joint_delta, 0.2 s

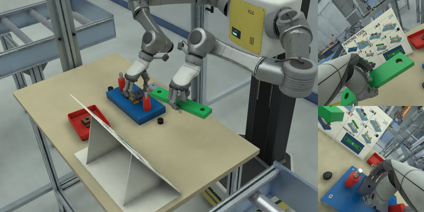R joints 83 47 -89 116 46 -71 92, 653 -55 89, -1 0 -100, 99 11 -1, 48, tips 13 18 134, 26 82 135, 7 82 135, -12 47 60. L joints 72 65 -63 129 56 -97 96, 622 227 195, 0 0 -100, -94 -35 0, 41, tips 14 -21 134, 26 -78 135, 7 -79 135, -11 -47 60. Torso joints 741. Base. Camera 1211 1151 986, -38 -71 -59, -86 51 -5

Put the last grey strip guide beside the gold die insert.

R496499500502490498505486t501527494i499486497m499486496r500499500 L504502503501506497499485t507456484i497523493m498521492r500501500 T499 B500500500
